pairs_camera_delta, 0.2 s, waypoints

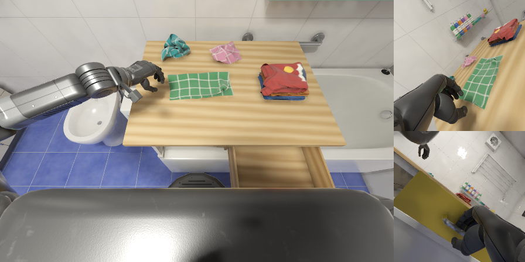R 316 326 542, 0 -34 94, -1 -94 -34, 25, tips 15 27 124, 21 66 125, 4 67 125, -12 67 122, -27 69 109. L -151 -180 562, 19 15 97, -53 85 -2, 24, tips 15 -27 125, 21 -66 126, 4 -66 125, -12 -67 121, -28 -69 109. Base. Head 0 62. Camera 1353, 0 -43 -90

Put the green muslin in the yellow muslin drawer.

R: position x=+1 y=+1 z=-2 rotation rx=+0.0 ry=-0.1 rz=-0.2 grip=-1 thumb thumb_x=+0 thumb_y=+1 thumb_z=+0 index index_x=+0 index_y=+0 index_z=+0 middle middle_x=+0 middle_y=+0 middle_z=+0 ring ring_x=+0 ring_y=+1 ring_z=-1 little little_x=+0 little_y=+0 little_z=+0 | L: position x=+0 y=+0 z=+0 rotation rx=+0.0 ry=-0.1 rz=+0.0 grip=+1 thumb thumb_x=+0 thumb_y=+0 thumb_z=+0 index index_x=+0 index_y=+0 index_z=+0 middle middle_x=+0 middle_y=+0 middle_z=+0 little little_x=+0 little_y=+0 little_z=+0 | base forward=+0 left=+0 turn_left=+0.0
